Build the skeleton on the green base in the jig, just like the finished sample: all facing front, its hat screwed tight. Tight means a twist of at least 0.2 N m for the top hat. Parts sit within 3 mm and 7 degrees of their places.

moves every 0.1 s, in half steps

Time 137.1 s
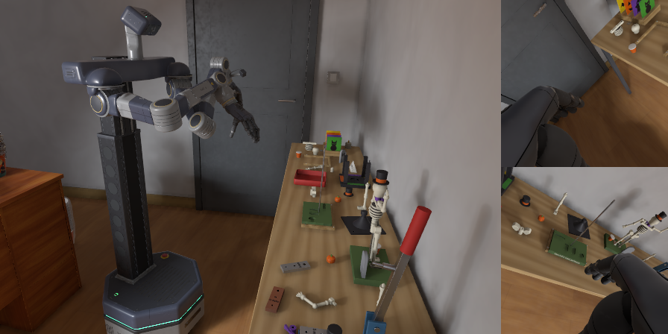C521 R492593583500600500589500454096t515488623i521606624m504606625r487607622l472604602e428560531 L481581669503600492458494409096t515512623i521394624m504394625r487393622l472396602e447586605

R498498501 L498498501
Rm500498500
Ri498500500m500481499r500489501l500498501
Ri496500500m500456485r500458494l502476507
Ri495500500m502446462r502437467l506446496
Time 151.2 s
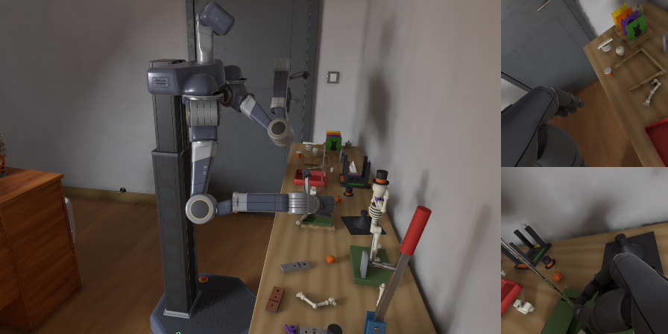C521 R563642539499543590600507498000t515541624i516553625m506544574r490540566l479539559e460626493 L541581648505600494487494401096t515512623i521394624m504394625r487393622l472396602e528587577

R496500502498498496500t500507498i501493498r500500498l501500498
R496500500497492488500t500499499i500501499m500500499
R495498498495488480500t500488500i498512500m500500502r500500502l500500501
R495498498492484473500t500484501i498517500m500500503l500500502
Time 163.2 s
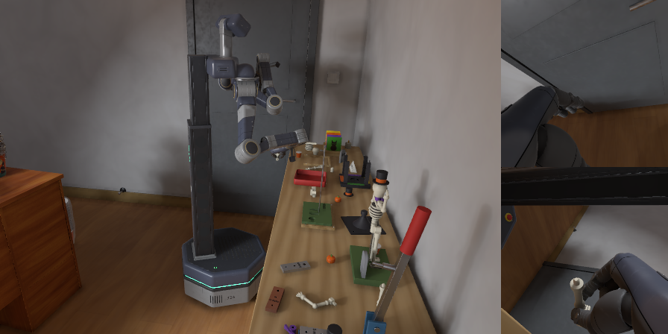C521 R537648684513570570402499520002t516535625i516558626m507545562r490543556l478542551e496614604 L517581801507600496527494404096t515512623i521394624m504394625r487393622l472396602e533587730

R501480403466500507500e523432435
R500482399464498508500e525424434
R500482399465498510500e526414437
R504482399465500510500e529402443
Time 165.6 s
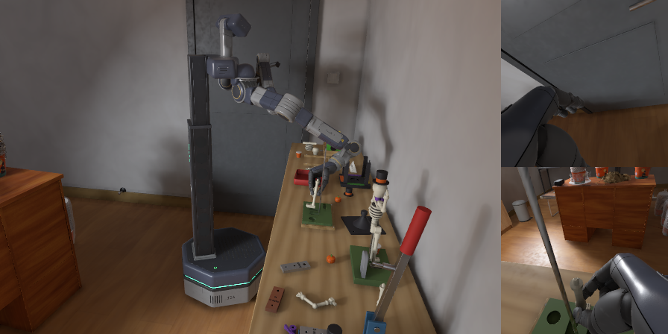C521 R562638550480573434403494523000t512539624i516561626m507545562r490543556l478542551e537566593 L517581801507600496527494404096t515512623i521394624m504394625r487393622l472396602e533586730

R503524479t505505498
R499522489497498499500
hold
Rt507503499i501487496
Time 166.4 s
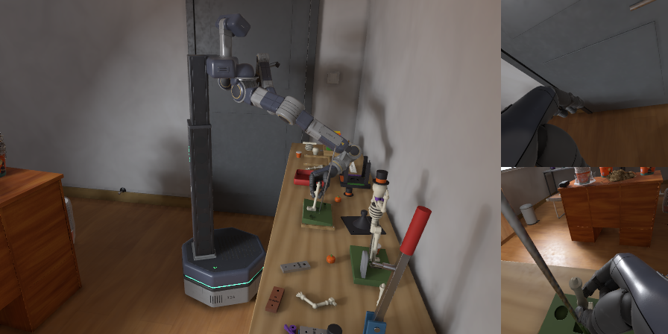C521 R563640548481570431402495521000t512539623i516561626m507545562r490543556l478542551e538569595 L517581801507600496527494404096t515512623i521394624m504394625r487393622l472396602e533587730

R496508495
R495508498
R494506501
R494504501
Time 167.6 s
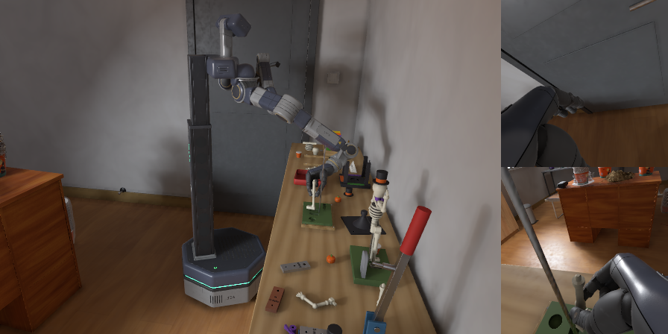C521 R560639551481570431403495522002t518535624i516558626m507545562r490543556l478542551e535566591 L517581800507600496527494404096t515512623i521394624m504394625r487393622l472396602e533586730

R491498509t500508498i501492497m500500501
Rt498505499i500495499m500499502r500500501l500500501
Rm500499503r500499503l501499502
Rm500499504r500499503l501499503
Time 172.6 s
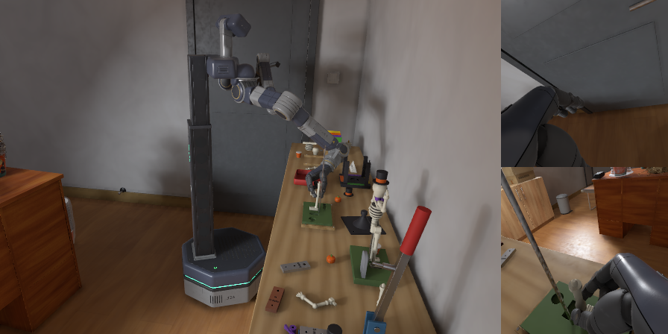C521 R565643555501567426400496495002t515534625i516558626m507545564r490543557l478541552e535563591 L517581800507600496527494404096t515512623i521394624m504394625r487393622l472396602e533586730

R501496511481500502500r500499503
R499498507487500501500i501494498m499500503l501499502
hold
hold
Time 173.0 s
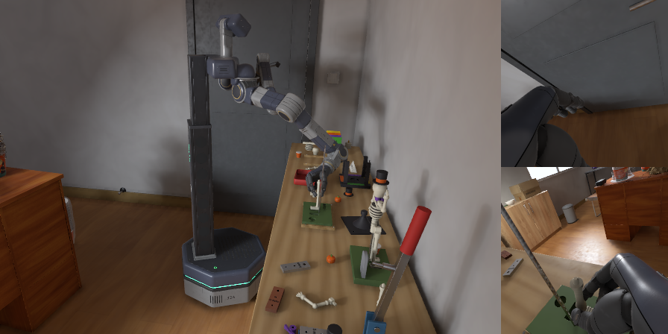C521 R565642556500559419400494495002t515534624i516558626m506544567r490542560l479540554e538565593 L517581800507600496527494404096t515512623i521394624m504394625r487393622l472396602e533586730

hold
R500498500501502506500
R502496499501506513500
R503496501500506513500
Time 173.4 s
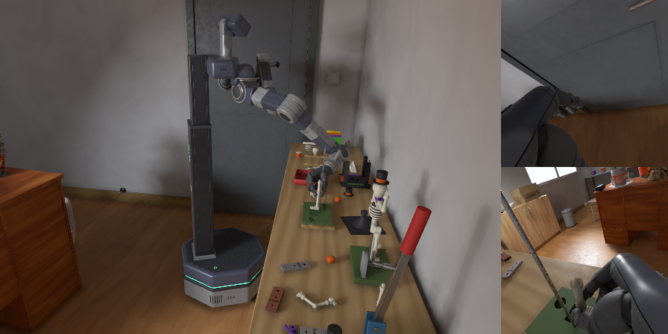C521 R565642556496559420401489497002t515534624i516558626m506544568r490542560l479540554e539566595 L517581800507600496527494404096t515512623i521394624m504394625r487393622l472396602e533586730

R503496501501504511500
R498496501501502506500
R496496502
hold
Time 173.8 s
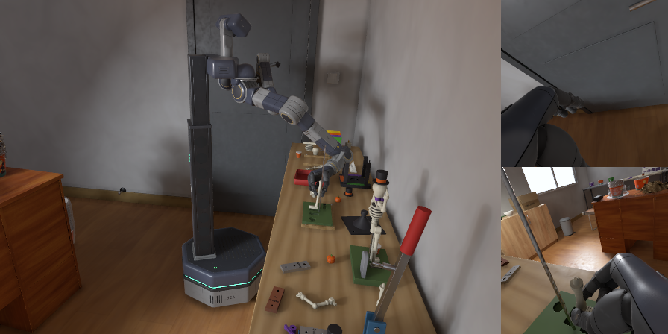C521 R566642556491559420401484499002t515534624i516558626m506544568r490542560l479540554e541568597 L517581800507600496527494404096t515512623i521394624m504394625r487393622l472396602e533586730

hold
R498498501
hold
R497498499
hold
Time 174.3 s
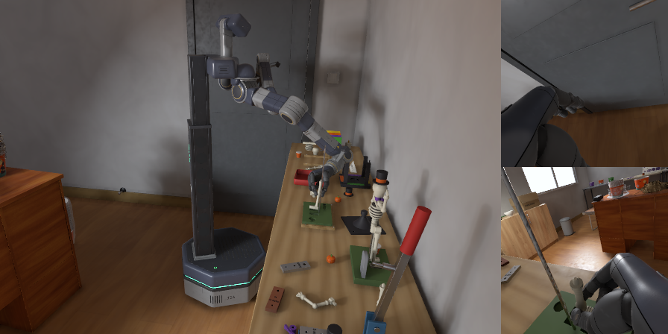C521 R566642556491559420401484499002t515534624i516558626m506544568r490542560l479540554e541568597 L517581800507600496527494404096t515512623i521394624m504394625r487393622l472396602e533586730

hold
R498498501
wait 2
R499498503
R499500503499500503500
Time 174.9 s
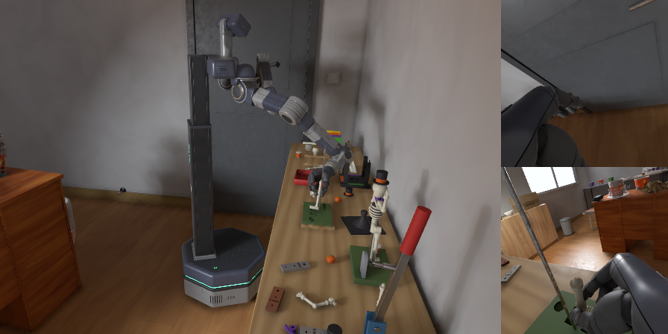C521 R566642556491559420401484499002t515534624i516558626m506544568r490542560l479540554e541568597 L517581800507600496527494404096t515512623i521394624m504394625r487393622l472396602e533586730

R497504503
R497506503
R499504503
R502500504
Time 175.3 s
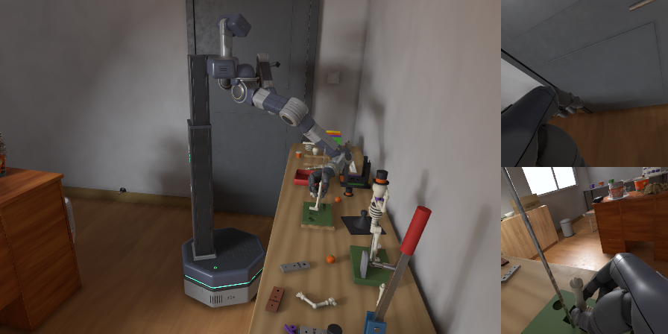C521 R566643556490559420402483499002t515534624i516558626m506544568r490542560l479540554e542570598 L517581800507600496527494404096t515512623i521394624m504394625r487393622l472396602e533586730

R503498505
R505498506
R502498504505502497500
R497496497512502492500
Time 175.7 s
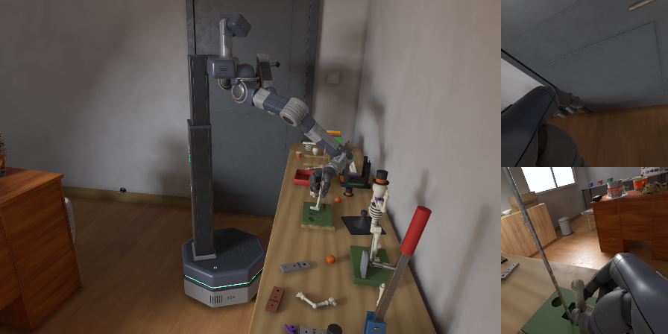C521 R567643557490561422401484500002t515534624i516558626m506544568r490542560l479540554e542570598 L517581801507600496527494404096t515512623i521394624m504394625r487393622l472396602e533586730

R491494491515500489500
R489496490516500486500
R490498492516502486500
R490496492517502488500
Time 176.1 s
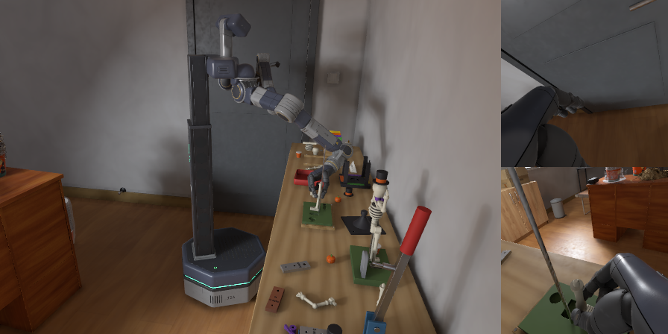C521 R565643554496571430400494499002t515534624i516558626m506544568r490542560l479540554e536565592 L517581800507600496527494404096t515512623i521394624m504394625r487393622l472396602e533586730

R491498491517500488500
R492500493510500493500
R492504497
hold
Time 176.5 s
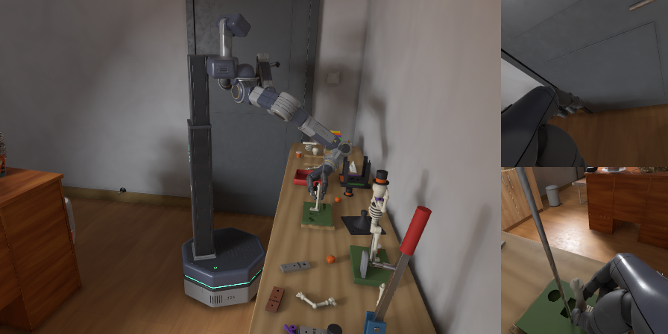C521 R564644553499575434400498499002t515534624i516558626m506544568r490542560l479540554e532563589 L517581800507600496527494404096t515512623i521394624m504394625r487393622l472396602e533587730

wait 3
Rt500503499i501497499
Rt500501500i500499500
Rt500499500i500501500
Rt500497500i499503500
Rt500496500i499504500
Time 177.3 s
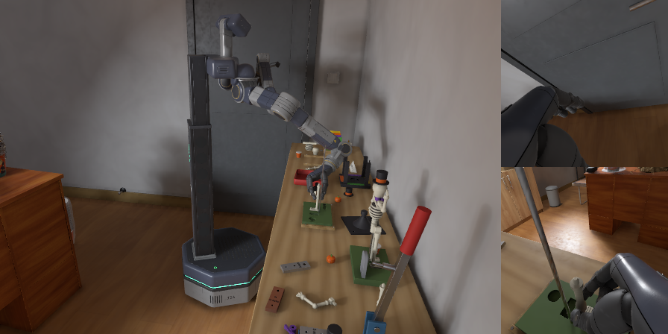C521 R564644553499575434400498499005t515533624i516560626m506545568r490542560l479540554e532563589 L517581800507600496527494404096t515512623i521394624m504394625r487393622l472396602e533587730

Rt500493500i499508500m500500501r500500501l500500501
Rt500495500m500499503r500499503l500500502
Rm500499504r500498503l500499503
Rm500499504r500498503
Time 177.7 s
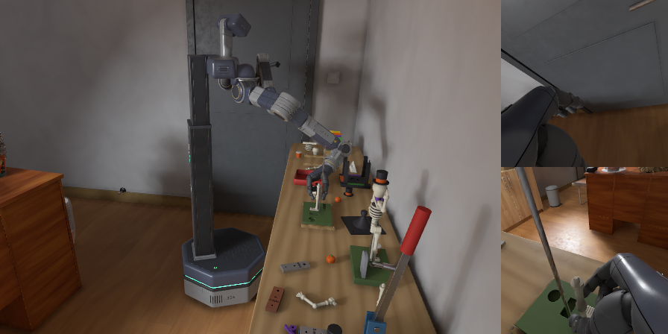C521 R564644553499575434400498499014t515527624i515567626m506544571r490541562l479539556e532563589 L517581800507600496527494404096t515512623i521394624m504394625r487393622l472396602e533587730

Rm500500502r500500502l500500502
R497490508m500500502r500500502l500500502
R497472523
R498460534r500500501e502468499
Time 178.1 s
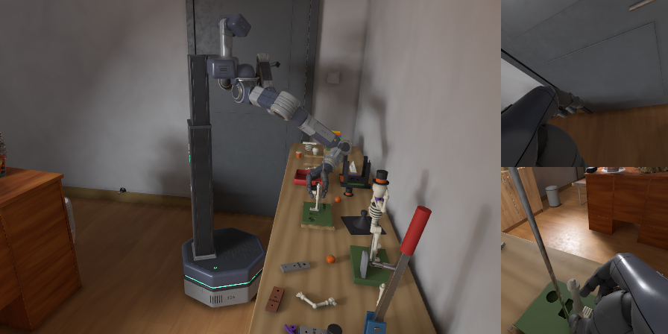C521 R564642555499575434400498499014t515527624i515568626m506543574r491540565l479539559e532561589 L517581800507600496527494404096t515512623i521394624m504394625r487393622l472396602e533586730

R498460534
R496470526
R497486512
hold
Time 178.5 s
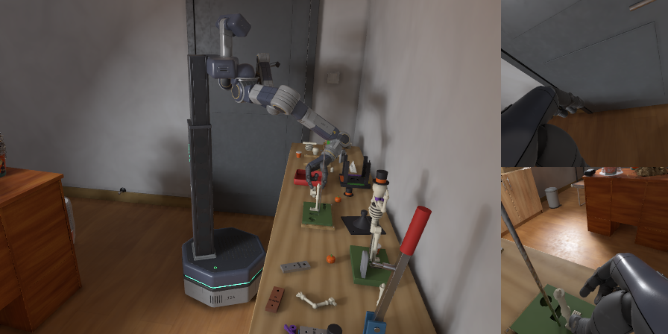C521 R564636561499575434400498499014t515526624i515568626m506543574r491540565l479539559e531556589 L517581801507600496527494404096t515512623i521394624m504394625r487393622l472396602e533587730

hold
Rt500499500i500501500m500500501
Rt500492501i501510501m500501510
Rt500479502i501522502m499511532
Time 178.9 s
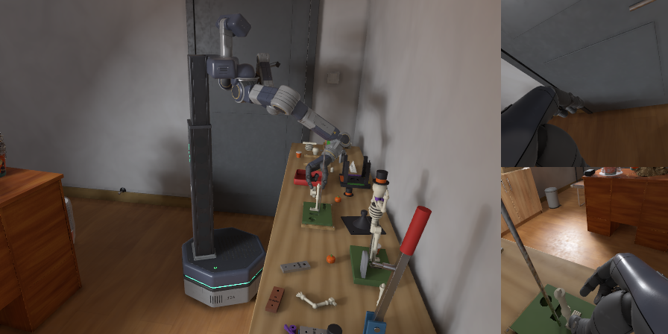C521 R564636560499575434400498499018t515524625i515571626m506543577r491540565l479539559e532557589 L517581800507600496527494404096t515512623i521394624m504394625r487393622l472396602e533587730

Rt500469500i504530499m499540546
Rt500471497i506525496m499552537
Ri505514496m501542516
Rt500492498i505509498m501525502
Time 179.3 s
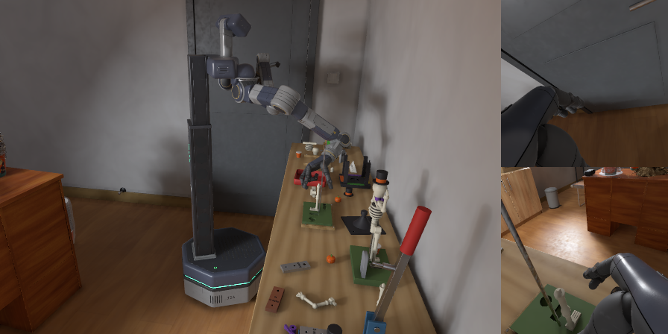C521 R564636561499575434400498499090t515491624i521600626m505593626r491540565l479539559e532557589 L517581800507600496527494404096t515512623i521394624m504394625r487393622l472396602e533587730

Ri503506498m501514499
Rm501508500
hold
R498498514499494498500t500507501i500490501m500490500 L494504511502496499500e499502498
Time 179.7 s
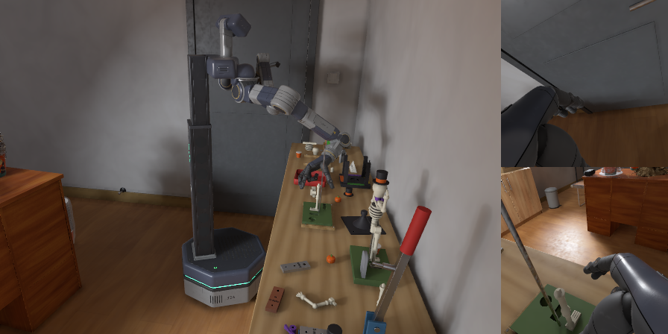C521 R564636561499575434400498499096t515488623i524606624m506606625r491540565l479539559e532557589 L517581800507600496527494404096t515512623i521394624m504394625r487393622l472396602e533587730

R496500544499484498500t500511501i500484501m500488500 L489514529506488495500e496504495
R494504573499476498500t500515501i500486501m500488500 L484524547510480493500e494506492
R493506596500470500500t500512500i500488500m500488500 L481530559514474492500e494508496
R493506604500464500500t500512500i500489500m500488500 L481532568516470491500e494524511
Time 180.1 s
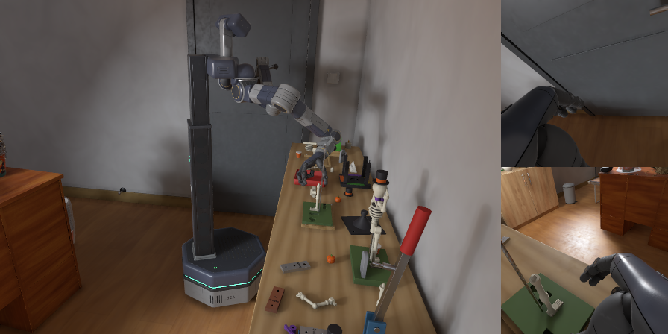C521 R564637575511575435402499482071t515504624i524587626m506591625r491540565l479539559e532555589 L515585810511599504540499408096t515512623i521394624m504394625r487393622l472396602e532587730

R494506606499464498500t500507500i500501500m500492500 L482534570516468491500e490538527
R496506605501464497500t500506500i500499500m500498500 L481536568516468491500e487542530
R496508605502464499500t500501500i500497500m500498500 L481536568517470490500e485546533
R493508604500464500500t500504500i500496500m500496500 L481534568517470490500e481550540
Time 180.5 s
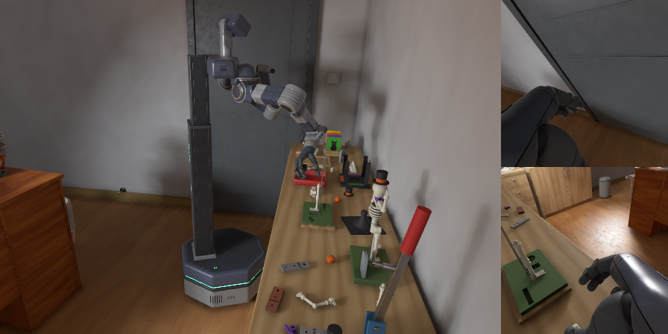C521 R564639599530575441411500455057t515512624i524583626m506583625r491540565l479539559e539557594 L512593826516597519561506421096t515512623i521394624m504394625r487393622l472396602e530596737

R493506604499462498500t500501500i500500499m500499500 L481534568516468491500
R493506604499462498500t500506500i500498500m500497500r500500499l500500499 L479534569516468491500
R495508604500464500500t500501500i500499500m500499500r500500501l501500500e559518572 L481534568517470490500
R497508603500464500500t500505499i500496500m500496499r500500499l500500499e565504589 L483536567517470490500
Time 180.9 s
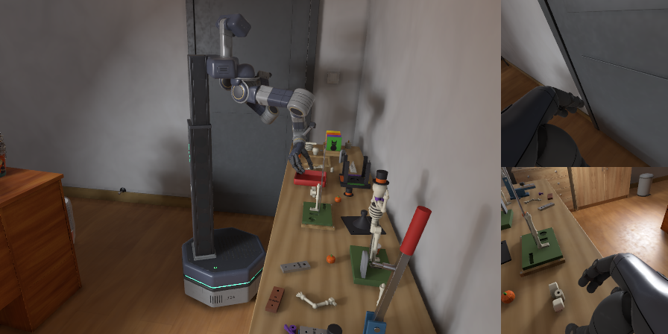C521 R564640622546574451427500431050t515515624i524580625m506580625r491540565l479539559e551562607 L508601841516592535578509439096t515512623i521394624m504394625r487393622l472396602e527603745

R495508604499464498500t500499500i500499500m500499500r500500501l500500501e558512592 L483536567516468491500
R495508604499464498500e552508604 L481534568516468491500
R495506604502464499500m500501500e542506606 L481534568517470490500
R496506601502462499500m500501500e532502608 L482536566517470490500
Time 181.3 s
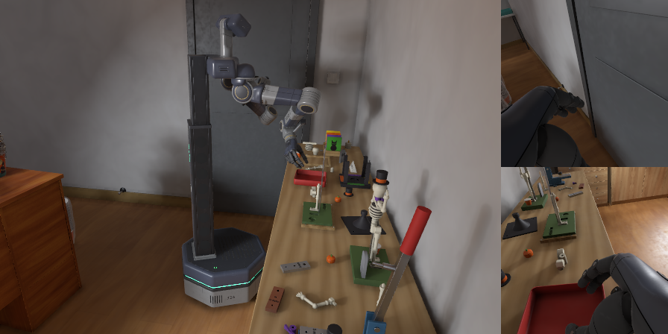C521 R564642646558574466449500414049t515515624i524579625m506579625r491540566l479539560e563563630 L504609857512586549591509460096t515512623i521394624m504394625r487393622l472396602e525606753

R496508601500462500500e524500614 L482534566516470491500
R496508601499464498500e514506608 L483532567516470491500
R496508601501464497500e504514595 L484534567517468490500
R498508600502462499500 L485532564517470490500
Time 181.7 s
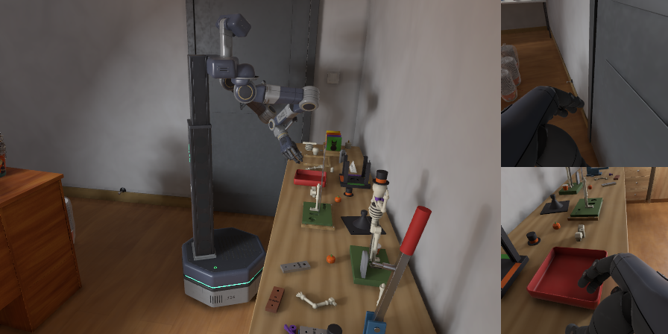C521 R564644669566573484476501403050t515515624i524579625m506579625r491540566l479539560e566565654 L500617873505579561599506484096t515512623i521394624m504394625r487393622l472396602e525606763

R498508600500462500500 L485528559516472491500
R498508600500462500500 L488524550512476492500
R499508599501462497500 L491518537510482493500
R499508599501464497500 L493512523507488497500
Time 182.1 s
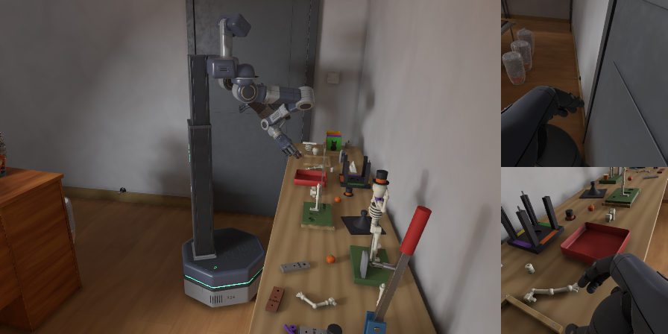C521 R564646693569573503505500400050t515515624i524579625m506579625r491540566l479539560e563568672 L498623885498573568600501502096t515512623i521394624m504394625r487393622l472396602e523604774

R498508600500464500500e477496570 L495504509
R498506596500464500500e477492561
R500506590502466499500e478492552
R500506577502470499500
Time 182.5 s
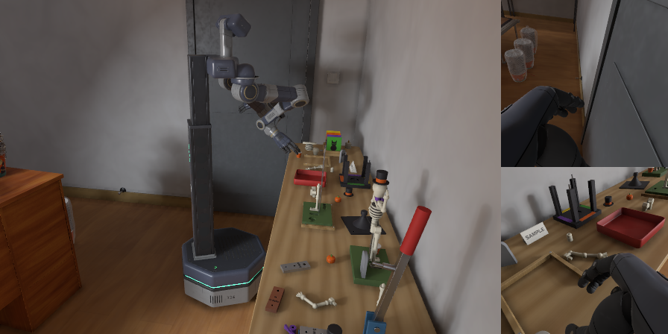C521 R564648716566572521531500405050t515515624i524579625m506579625r491540566l479539560e558567686 L497623887496572569600501505096t515512623i521394624m504394625r487393622l472396602e523604776

R499504560502476499500
R498502538502484499500
R499500516
R500498500500498500500
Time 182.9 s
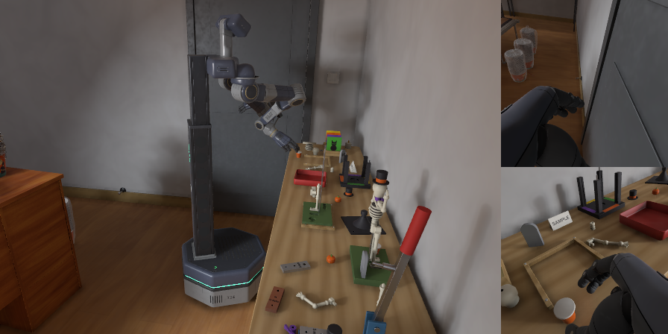C521 R564649726563572530542500409050t515515624i524579625m506579625r491540566l479539560e556567691 L497623887496572569600501504096t515512623i521394624m504394625r487393622l472396602e523604775

hold
hold
hold
hold
R498500496 L497496495
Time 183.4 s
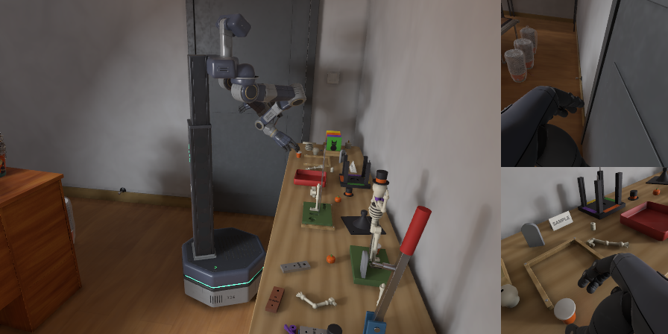C521 R564648726563572530543500410050t515515624i524579625m506579625r491540566l479539560e556567690 L497623887496572569600501504096t515512623i521394624m504394625r487393622l472396602e523604776

hold
hold
hold
R512512503
R524526509
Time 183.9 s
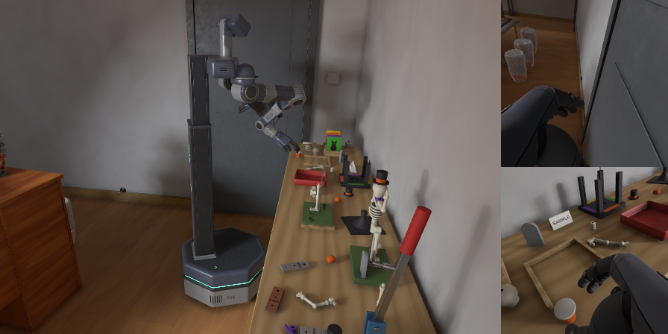C521 R565650726563572530543500410050t515515624i524579625m506579625r491540566l479539560e556567690 L497623886496572569600501504096t515512623i521394624m504394625r487393622l472396602e523604775

R524528509
R518522505499500498500
R515516504
R511512504
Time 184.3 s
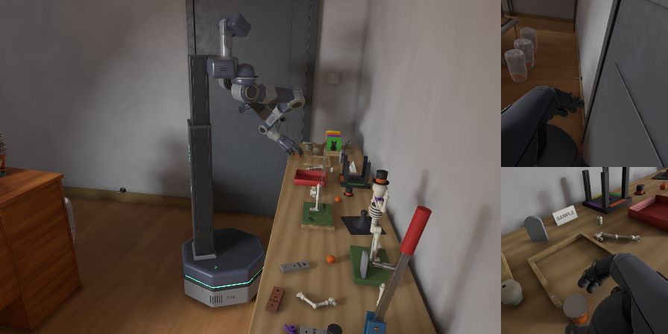C521 R570655728563572529542499409050t515515624i524579625m506579625r491540566l479539560e555571691 L497623886496572569600501504096t515512623i521394624m504394625r487393622l472396602e523604775

R505508502
hold
hold
hold
R499498498t500505500i500495500m500495500
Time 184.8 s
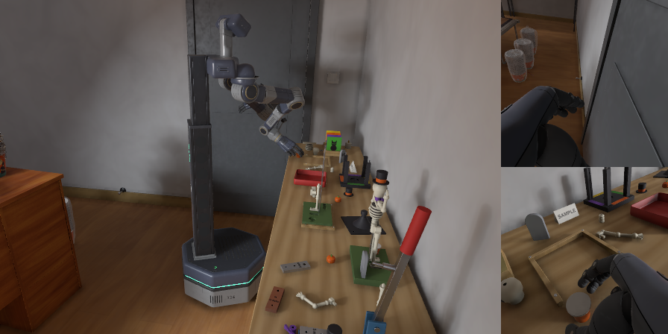C521 R571656728563572529543500410049t515515624i524579625m506579625r491540566l479539560e554571691 L497623886496572569600501504096t515512623i521394624m504394625r487393622l472396602e523604775

R500500500
Rt500505500i500495500m500495500
Rt500504500i500495500m500495500
Rt500504500i500495500m500495500
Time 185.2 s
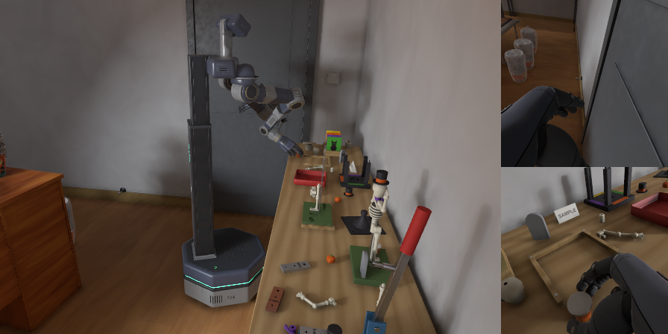C521 R571656729563572529543500410036t515521625i524572625m506572625r491540566l479539560e554571691 L497623886496572569600501504096t515512623i521394624m504394625r487393622l472396602e523604775

Rt500504500i500495500m500495500
Rt500504500i500495500m500495500
Rt500505500i500495500m500495500
Rt499500500i500499500m500495500
